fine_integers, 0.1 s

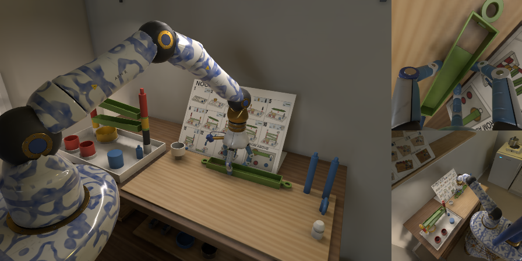R 585 -219 32, 1 0 -100, 100 4 1, 56, tips 0 -38 147, 29 19 146, -29 19 146. Base. Camera -151 -484 554, 78 45 -44, 50 -87 0
58523,-21870,3157,21720,22681,122,5621,0,-3848,14662,2940,1884,14582,-2948,1870,14567,0,0,0

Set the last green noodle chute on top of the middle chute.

58533,-21868,3330,21719,22682,126,4121,0,-2669,14370,2440,1084,14382,-2392,1078,14369,13,19,-1
